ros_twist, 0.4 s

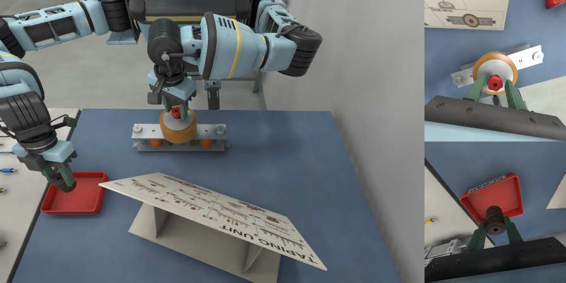R 584 -369 110, 31 -8 -95, 21 98 -1, 38. L 433 -58 186, 0 0 -100, -58 -82 0, 44. Base. Camera 837 -9 652, -53 8 -84, 9 100 4

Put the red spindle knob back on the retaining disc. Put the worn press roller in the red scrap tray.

right_twist: {linear: {x: 0.000, y: 0.000, z: 0.000}, angular: {x: 0.00, y: 0.00, z: 0.00}}
right_gripper: {position: 0.028}
left_twist: {linear: {x: 0.000, y: 0.000, z: 0.000}, angular: {x: 0.00, y: 0.00, z: 2.18}}
left_gripper: {position: 0.044}
cmd_vel: {linear: {x: 0.000, y: 0.000}, angular: {z: 0.000}}
